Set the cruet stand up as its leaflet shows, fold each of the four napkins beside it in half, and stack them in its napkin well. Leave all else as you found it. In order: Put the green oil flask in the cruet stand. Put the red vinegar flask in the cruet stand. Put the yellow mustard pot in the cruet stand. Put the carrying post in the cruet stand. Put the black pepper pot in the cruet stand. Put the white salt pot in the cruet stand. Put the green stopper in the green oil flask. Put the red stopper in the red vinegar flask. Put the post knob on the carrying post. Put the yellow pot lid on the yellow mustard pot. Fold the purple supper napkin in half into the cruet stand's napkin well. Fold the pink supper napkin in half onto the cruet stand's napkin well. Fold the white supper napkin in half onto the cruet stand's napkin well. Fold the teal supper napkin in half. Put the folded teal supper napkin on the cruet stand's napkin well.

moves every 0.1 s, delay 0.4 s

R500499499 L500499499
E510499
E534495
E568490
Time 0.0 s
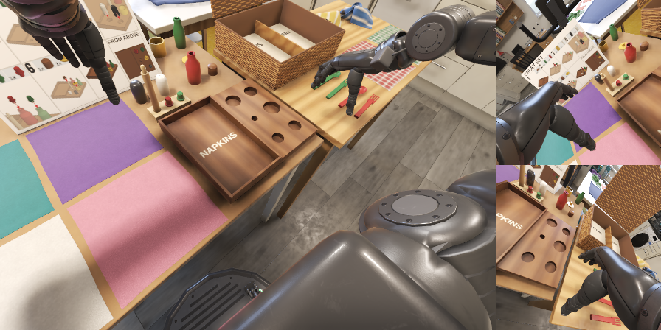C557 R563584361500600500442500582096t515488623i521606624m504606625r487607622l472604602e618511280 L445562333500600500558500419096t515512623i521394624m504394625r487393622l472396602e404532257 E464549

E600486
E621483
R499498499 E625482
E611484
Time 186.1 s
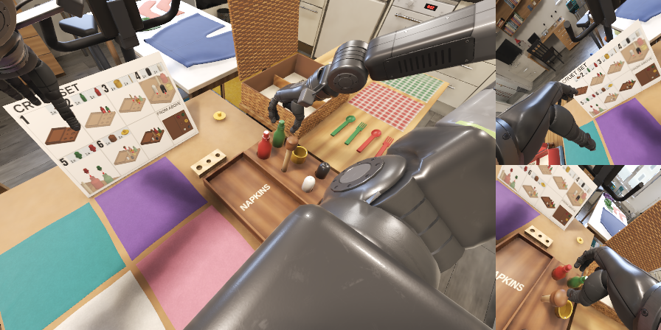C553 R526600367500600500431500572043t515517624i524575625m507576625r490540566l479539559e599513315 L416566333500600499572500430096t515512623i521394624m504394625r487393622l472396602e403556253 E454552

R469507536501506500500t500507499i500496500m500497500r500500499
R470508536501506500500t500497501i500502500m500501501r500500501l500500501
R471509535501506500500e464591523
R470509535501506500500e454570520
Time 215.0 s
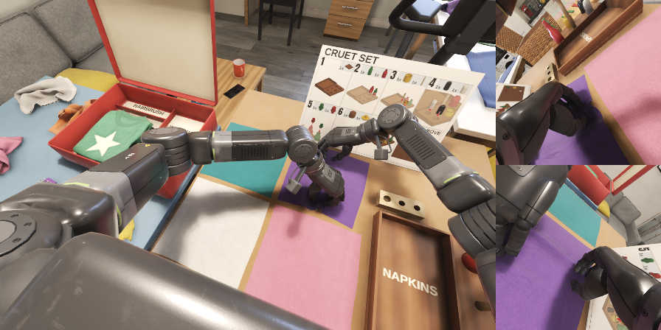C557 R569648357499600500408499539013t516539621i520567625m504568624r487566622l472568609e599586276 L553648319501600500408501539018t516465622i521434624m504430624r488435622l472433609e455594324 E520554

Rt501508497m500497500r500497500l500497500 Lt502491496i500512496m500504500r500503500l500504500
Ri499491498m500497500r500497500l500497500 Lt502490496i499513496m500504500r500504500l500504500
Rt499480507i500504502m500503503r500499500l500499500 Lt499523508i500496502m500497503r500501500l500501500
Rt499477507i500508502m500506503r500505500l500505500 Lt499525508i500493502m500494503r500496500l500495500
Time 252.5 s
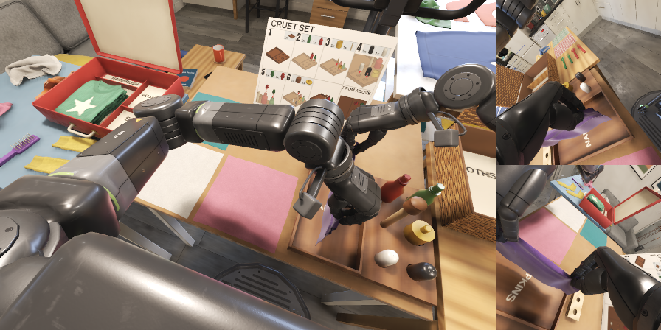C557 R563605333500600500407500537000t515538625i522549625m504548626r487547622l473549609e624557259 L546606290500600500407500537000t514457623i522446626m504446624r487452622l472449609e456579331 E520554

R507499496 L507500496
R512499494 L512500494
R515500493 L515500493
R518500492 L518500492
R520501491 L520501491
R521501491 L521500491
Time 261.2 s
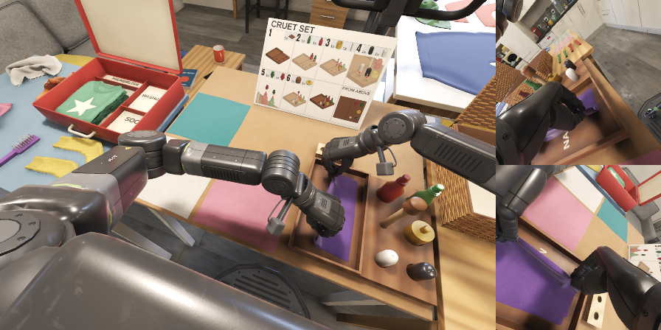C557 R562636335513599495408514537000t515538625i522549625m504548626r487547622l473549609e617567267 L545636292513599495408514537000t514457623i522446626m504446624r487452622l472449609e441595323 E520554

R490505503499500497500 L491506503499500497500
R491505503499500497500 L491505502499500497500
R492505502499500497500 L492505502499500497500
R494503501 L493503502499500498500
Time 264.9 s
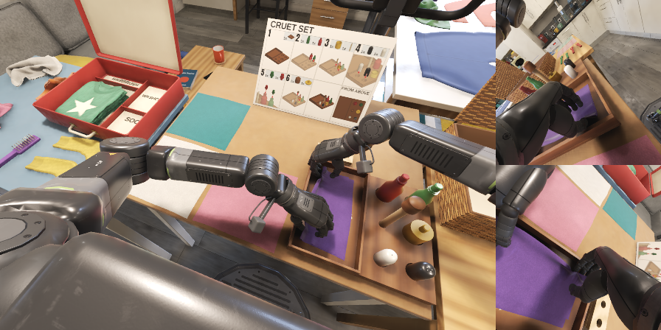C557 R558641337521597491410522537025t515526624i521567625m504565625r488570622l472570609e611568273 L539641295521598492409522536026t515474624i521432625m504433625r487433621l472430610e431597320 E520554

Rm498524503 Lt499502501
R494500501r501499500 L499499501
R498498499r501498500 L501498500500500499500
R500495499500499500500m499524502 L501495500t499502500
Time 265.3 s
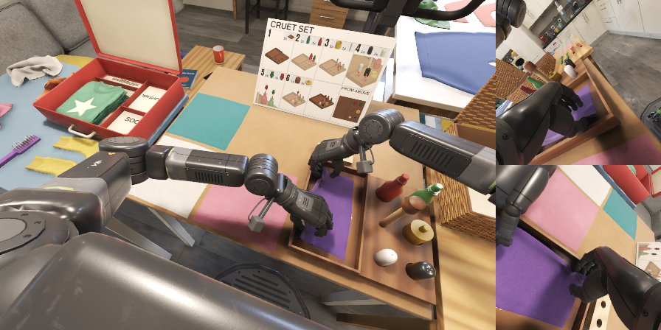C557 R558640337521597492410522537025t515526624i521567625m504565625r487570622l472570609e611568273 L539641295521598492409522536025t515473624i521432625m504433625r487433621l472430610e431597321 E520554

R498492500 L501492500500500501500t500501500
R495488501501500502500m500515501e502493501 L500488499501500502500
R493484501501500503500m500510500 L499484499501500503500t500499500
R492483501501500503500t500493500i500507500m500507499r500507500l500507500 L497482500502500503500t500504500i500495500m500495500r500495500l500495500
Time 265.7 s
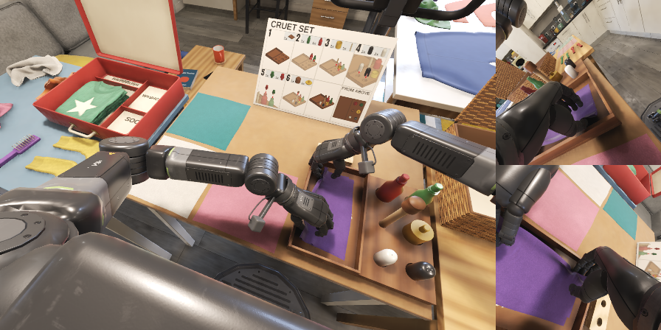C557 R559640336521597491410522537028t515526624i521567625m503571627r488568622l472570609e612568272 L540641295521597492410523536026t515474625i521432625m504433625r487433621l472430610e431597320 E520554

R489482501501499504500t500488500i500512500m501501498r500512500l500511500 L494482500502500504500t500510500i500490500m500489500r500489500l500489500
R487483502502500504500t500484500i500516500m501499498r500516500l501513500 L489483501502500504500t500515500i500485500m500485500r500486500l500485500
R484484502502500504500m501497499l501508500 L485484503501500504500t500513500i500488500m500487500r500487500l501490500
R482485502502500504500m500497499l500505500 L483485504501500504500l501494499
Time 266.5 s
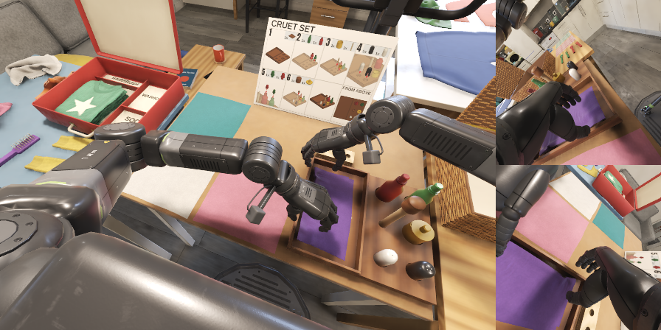C557 R552629337512599495408513537059t515511624i521583626m504586626r488584622l473584610e613564271 L535629296512599495408513536056t515489625i521417625m504417626r487417622l473415610e432591324 E520554

R489491501501500503500 L490491502501500502500
R492494500 L493494501
L496497500500500501500
hold
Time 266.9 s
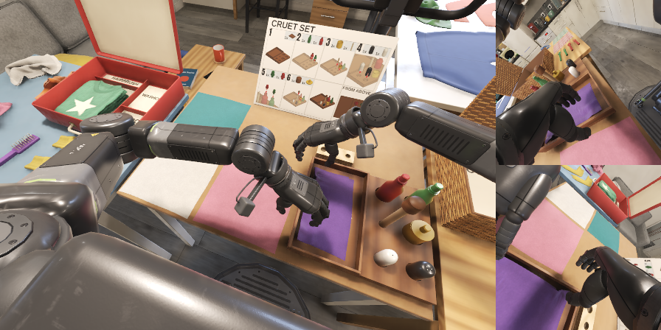C557 R545623338507600497407508537060t515509624i521584626m504585625r488585622l472587610e612564273 L528624298507600497407507537060t515491625i521416625m504415625r487415622l472413609e429586326 E520554

hold
hold
hold
L501499499
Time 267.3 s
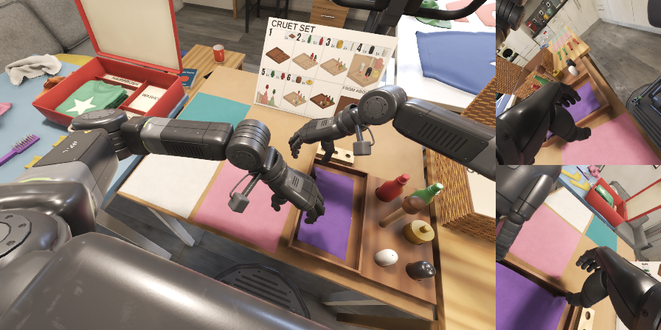C557 R542622339505600497407506537060t515509624i521584626m504585625r488585622l472587610e611564274 L526622298505600498407506537060t515491625i521416625m504415625r487415622l472413609e426583326 E520554

R501499499 L502499498
hold
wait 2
R494500499501500500500 L494501499
R487502499e495498505 L487502500501500501500
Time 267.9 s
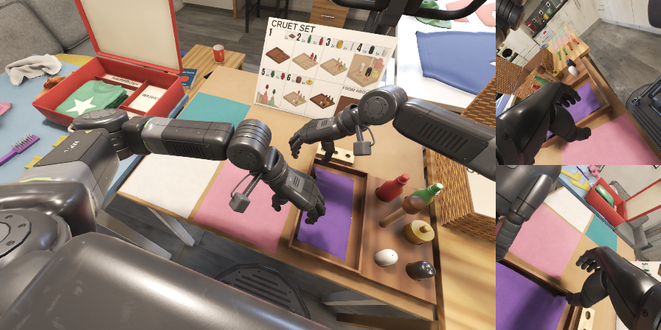C557 R543622339505600497407506537060t515509624i521584626m504585625r488585622l472587610e612564274 L526622298505600498407506537060t515491625i521416625m504415625r487415622l472413609e427584326 E520554

R480503499 L480503500
R476503499501501501500 L476503501501501502500
R472505499 L472505502
R471505499 L470505502501501502500e471489491
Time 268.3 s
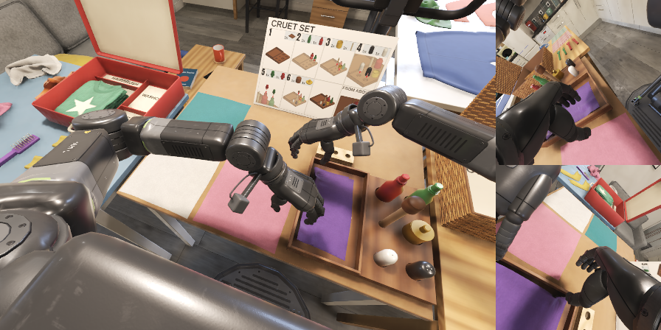C557 R541622339505600498407505537060t515509624i521584626m504585625r488585622l472587610e611564274 L525623298505600498407505537060t515491625i521416625m504415625r487415622l472413609e426584326 E520554

R469505498500500501500 L468506501501500503500
R469505498 L468505501501500503500
R470507499501501501500 L469507501501501503500
R472508500501501501500e483504511 L471508502
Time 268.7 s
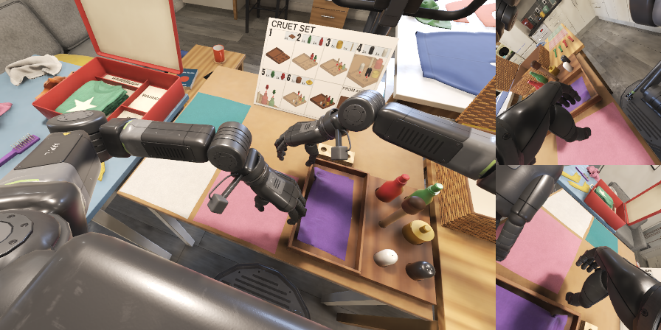C557 R531624339504600498408504538060t515509624i521584626m504585625r488585622l472587610e607564278 L514625299503600499407503537060t515491625i521416625m504415625r487415622l472413609e417582323 E520554

R476513500e484506509 L474512502500500502500
R480518501501500501500e484509507 L478517502500500502500
R485522502 L484523503
R489526503 L488527504
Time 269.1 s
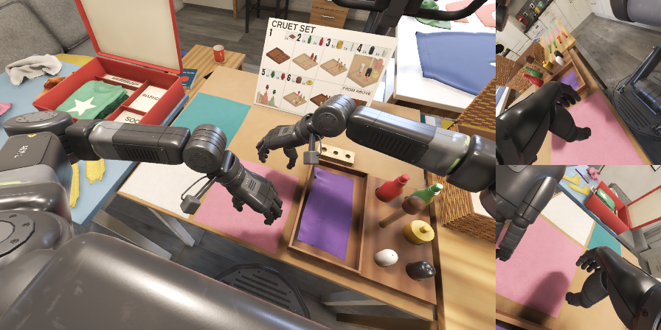C557 R517628339503600499408503539060t515509624i521584626m504585625r488585622l472587610e598567284 L500628300499600501408499538060t515491625i521416625m504415625r487415622l472413609e402576316 E520554

R493526502 L492527502
R496524501 L495524501
R498519500 L498520500
R500514499 L500515499
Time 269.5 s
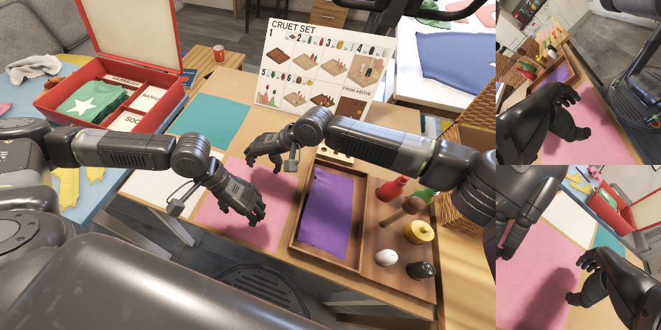C557 R511636340502600499408502539060t515509624i521584626m504585625r488585622l472587610e593570286 L493636302498600501408497538060t515491625i521416625m504415625r487415622l472413609e397575312 E520554

R501508499 L501508498
R501502499
hold
hold
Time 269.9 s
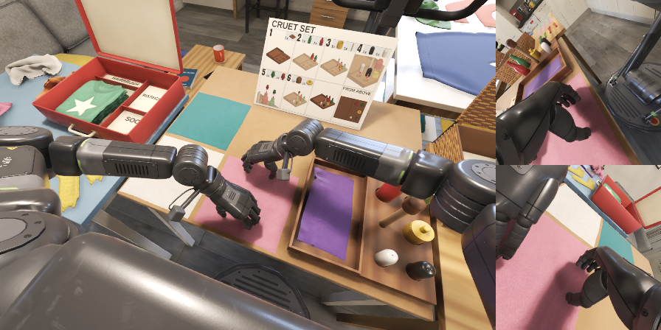C557 R509646341502600499408502539060t515509624i521584626m504585625r488585622l472587610e589577286 L491646302497600501408497538060t515491625i521416625m504415625r487415622l472413609e396578310 E520554

hold
hold
L501499500
L501498500
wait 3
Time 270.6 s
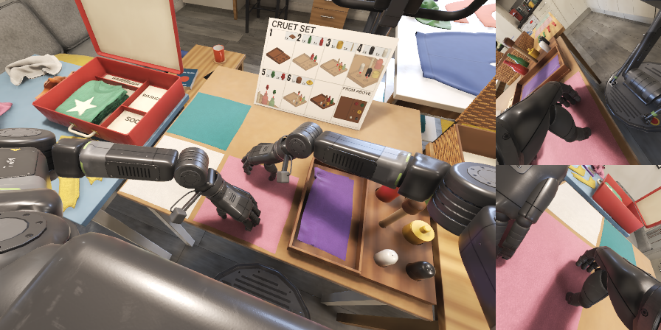C557 R509647341502600500408502539060t515509624i521584626m504585625r488585622l472587610e589578286 L491647302497600501408497538060t515491625i521416625m504415625r487415622l472413609e396579310 E520554

L501500499
R500501499 L501501499
R500502499 L501502499
R501503499 L500502499
R501503499 L500502499
hold
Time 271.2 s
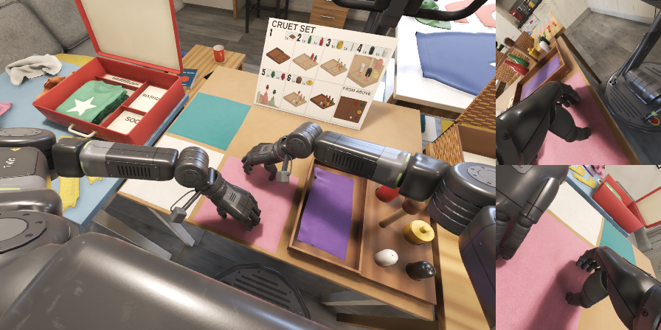C557 R509647341502600500408502539060t515509624i521584626m504585625r488585622l472587610e589578286 L491647302497600501408497538060t515491625i521416625m504415625r487415622l472413609e397579310 E520554

Rm500500501 L499502500i500499500
R503502498 L498502500
R504502498 L497502501
R505503497 L496502501
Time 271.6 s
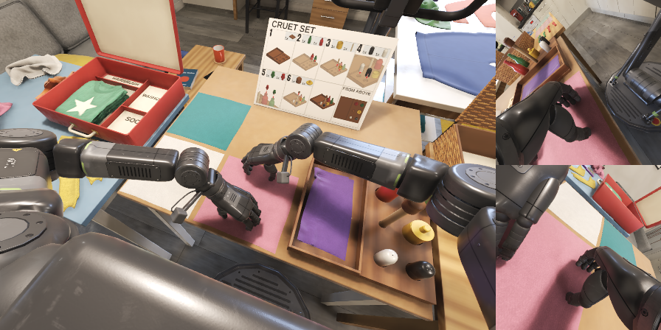C557 R509648341502600500408501538059t515509624i521584625m504584625r488585622l472587610e588579286 L491648303498600501408498538060t515491625i521416625m504416625r487415622l472413609e397579310 E520554

R506503496 L495502502
R508503496 L494502502m500503500
R508503496 L493502503
R509503495m501494500 L493502503m500507500
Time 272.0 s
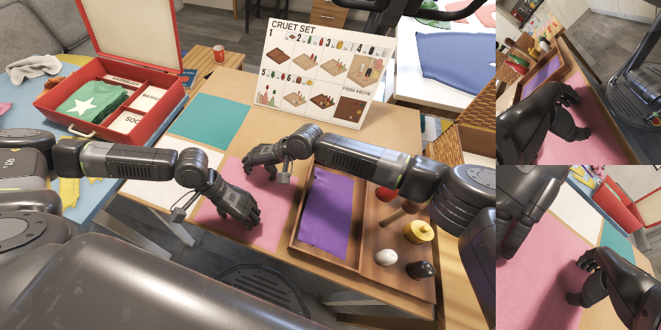C557 R509648341501600500408501538060t515509624i521584625m504585625r488585622l472587610e589579286 L491648303498600501408498538061t515491625i521415625m504414625r487415622l472413609e396579310 E520554

R509503495m501492500 L493502503m500508500
R509503495m501491500 L493502503m500509500
R509503496m501490500 L493502503m500509500
R509503496m500489499 L493502503m500509500
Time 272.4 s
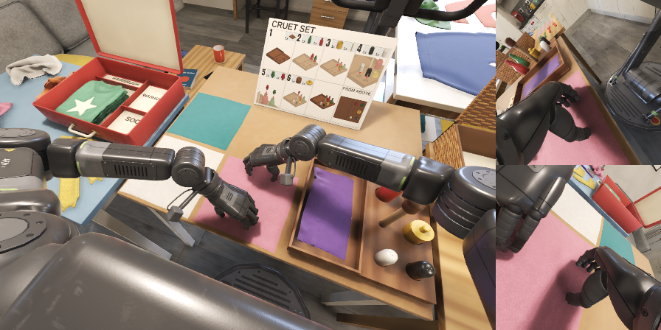C557 R511648340501600501408501538063t515509624i521584626m504590626r488585622l472587610e591579285 L489648304499600501408499539063t515491625i521415625m504411625r487415622l472413609e395578309 E520554

R508503496m500489499 L493503503m500509500
R507503496m500490499 L494503502
R506503497m500492499 L495502502
hold
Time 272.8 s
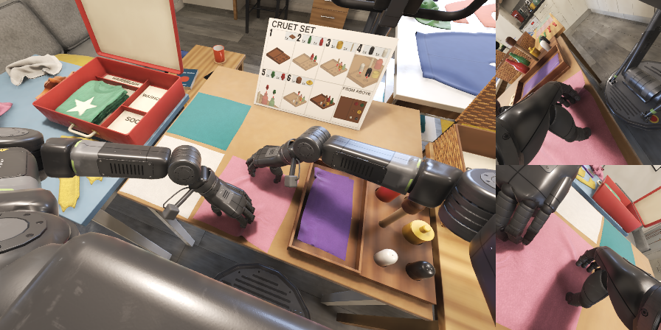C557 R513648339501600501408500538062t515509624i521584625m504589626r488585622l472587610e593579283 L487648305499600501408499539062t515491625i521415625m504413625r487415622l472413609e393577308 E520554

Ri500498500m500496500 Lm501508499
Ri501497500
Rm499501501
Ri501496500m499502501 Lm500504500
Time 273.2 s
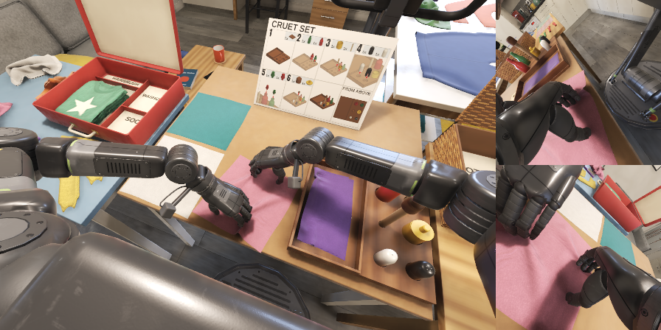C557 R514648338501600500408501538059t515509624i521586625m505582625r488585622l472587610e594579283 L485648306499600501408499539061t515491625i521415625m504415625r487415622l472413609e392575307 E520554

Ri500496500m499503501 Li500501500
Ri500496500m499504501 Lm500502500
Ri500496500m500505501 Lm499501500
Rm500506501 L501499500500500500500
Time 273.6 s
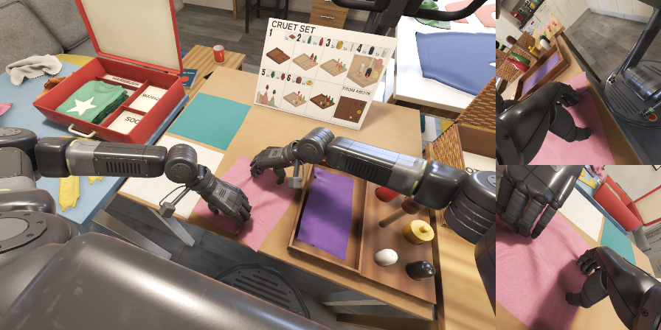C557 R515648338501600500408501539058t515509624i521586625m504578625r488585622l472587610e595579282 L485648306499600501408498539059t515491625i521415625m505419625r487415622l472413609e392575307 E520554

Ri500496500m500507501 L501497499500500501500m499500501
Rm500508501 L501496499m500499501
Ri500495500 L502494499m500497500
Rm500508501 L503493499
Rm499508501 L504494498m500497499
Ri499495500m499508501 L504496498m500498500
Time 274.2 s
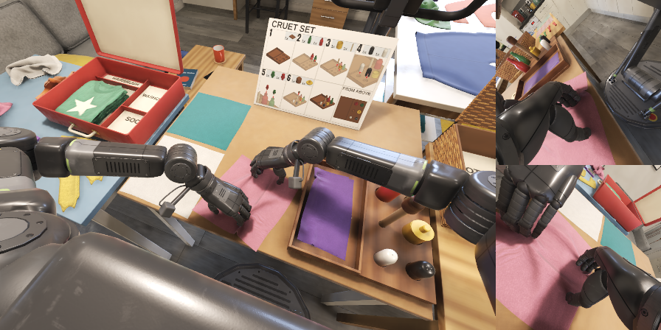C557 R515648338501600500408501539058t515509624i521585625m504580625r488585622l472587610e595579282 L485647306498600501408498538058t515491625i521416625m504420625r487415622l472413609e392575307 E520554

hold
hold
hold
hold
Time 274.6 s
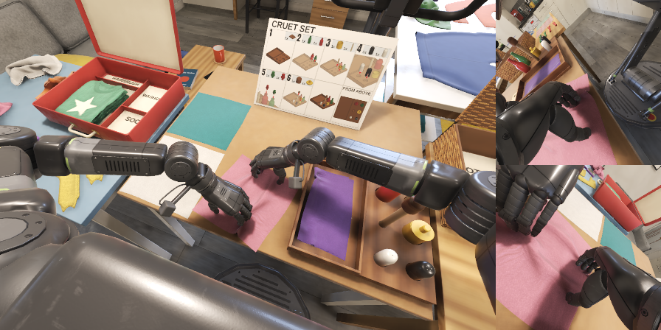C557 R515648338501600500408501539060t515509624i522585625m504583625r488585622l472587610e595579282 L485645305498600501408498538060t515491625i521416625m504417625r487415622l472413609e392575308 E520554

Rm500506501
Rm500506502 L500500500
hold
Rm501506502
hold
Ri500501500
Ri500503500
Ri500504500
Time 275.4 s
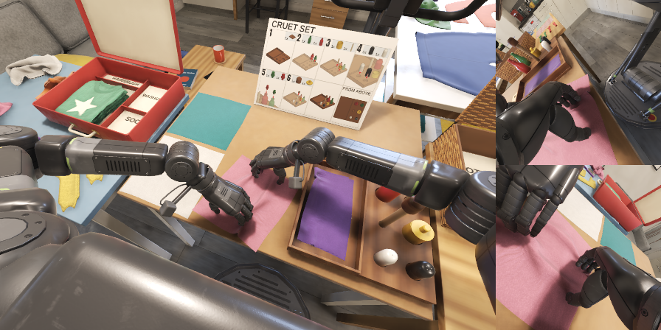C557 R515648338501600500408501539058t515509624i521581625m504585625r488585622l472587610e595579282 L486645305498600501408498538061t515491625i521416625m504415625r487415622l472413609e392575308 E520554

Rm499505501 L498501500
L495502501
L495504501
L497506501
L499505500
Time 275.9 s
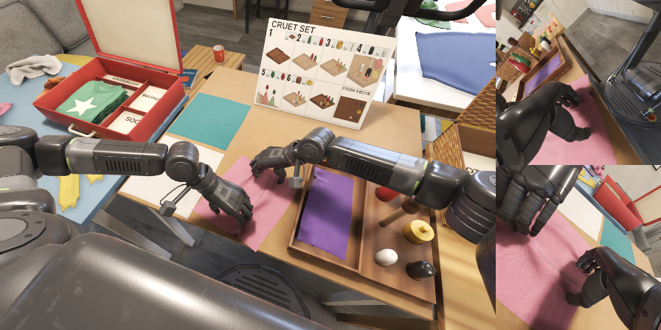C557 R515648338501600500408501539059t515509624i521583625m505585625r488585622l472587610e595579282 L486645305498600501408498538061t515491625i521416625m504415625r487415622l472413609e392575308 E520554

hold
hold
Lm500501500
L500500500
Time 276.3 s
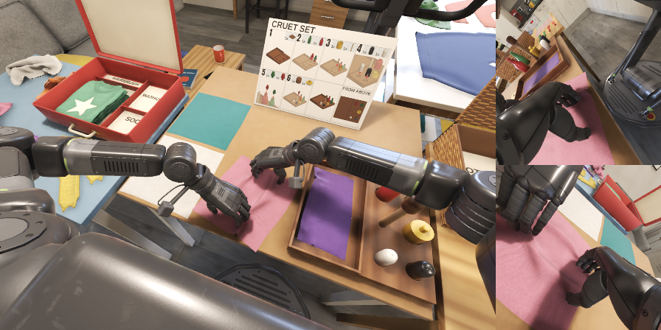C557 R515648338501600500408501539060t515509624i521584625m504585625r488585622l472587610e595579282 L484647306498600501408497538061t515491625i521416625m504415625r487415622l472413609e391575307 E520554

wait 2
L500501500m501501500
hold
Rm499504502
L499501500r501501500
L498502500
L497501501
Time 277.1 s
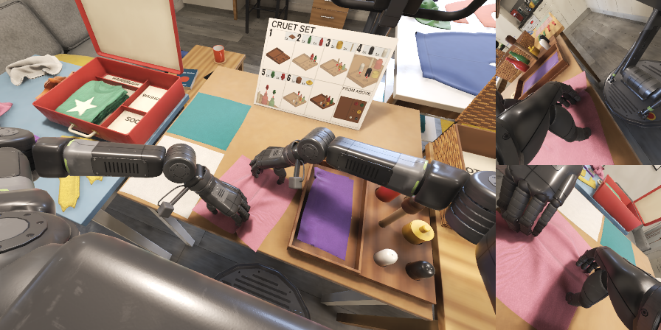C557 R515648338501600500408501539060t515509624i521584625m504585625r488585622l472587610e595579282 L484648306498600501408498538061t515491625i521416625m504415625r487415622l472413609e391575307 E520554

L496501502
L495501503501500501500t501499499i500502500m500501500r499503500l500503500
L495501503t501494499i500504500m499502500r499505500l500506500
Rm500504501 L495501503t500500499i500500501m499502500r499499500l500501500
L494501504t500502500i500499500r500497500
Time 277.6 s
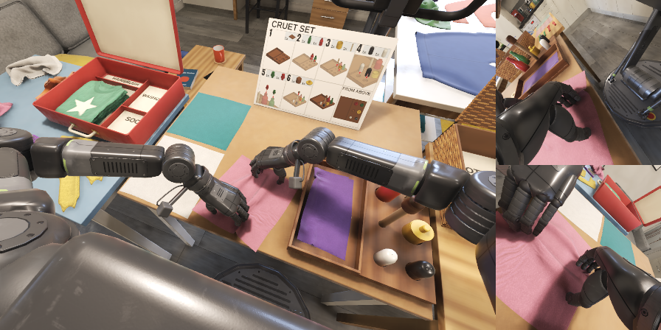C557 R515648338501600500408501539060t515509624i521584625m504584626r488585622l472587610e595579283 L483648306498600501408498538061t515491625i521416625m505414625r488415622l472413609e390574306 E520554

L494502504l501498500
L495502504m500502501l501499500
L495501504m500504500l500499500
Rm500504500 L495501504i500502500
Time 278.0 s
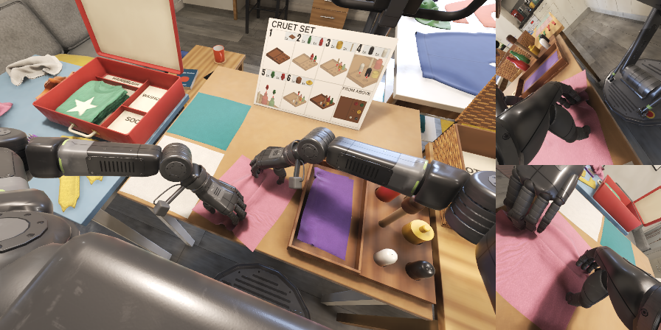C557 R515648338501600501408501539060t515509624i521584625m504585626r488585622l472587610e595579283 L481648307498600501408498538059t515488624i521415626m504414625r487417622l472416609e390574306 E520554

Li500501500m500507500l500499500
Lm500507500
Lm500508500
Lm500508500
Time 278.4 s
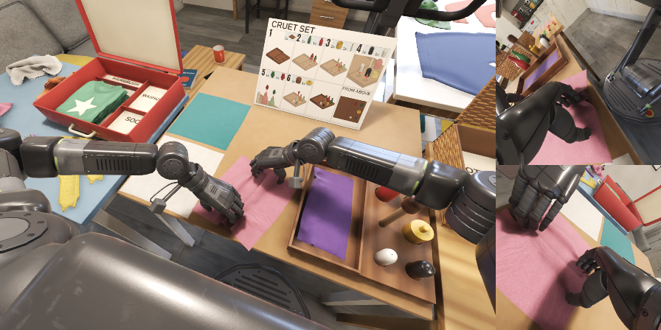C557 R515648338501600501408501539060t515509624i521584625m504585626r488585622l472587610e595579283 L479648308499600501408498538063t515491624i521415625m504412625r487415622l473414609e388572305 E520554

Rm500503501
Ri501500500 Lm500507500
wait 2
R501503498
R502502497
R504502497
R505502496m500501501
